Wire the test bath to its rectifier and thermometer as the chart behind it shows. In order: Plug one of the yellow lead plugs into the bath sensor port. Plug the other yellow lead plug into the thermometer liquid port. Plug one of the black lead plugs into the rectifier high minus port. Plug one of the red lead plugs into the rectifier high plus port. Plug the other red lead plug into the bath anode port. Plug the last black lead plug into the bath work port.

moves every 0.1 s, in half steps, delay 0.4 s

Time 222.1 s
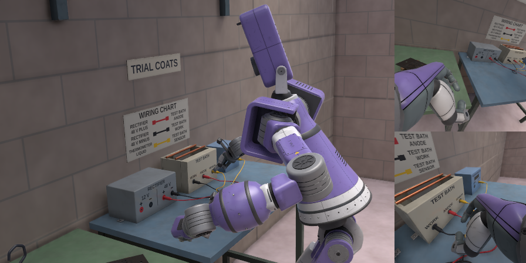C513 R514660747438577518528500596013t517527606i517567608m506544574r490540566e599611750 L494647559536571561586500449013t518473606i518434608m506456574r490460566e565590511

done
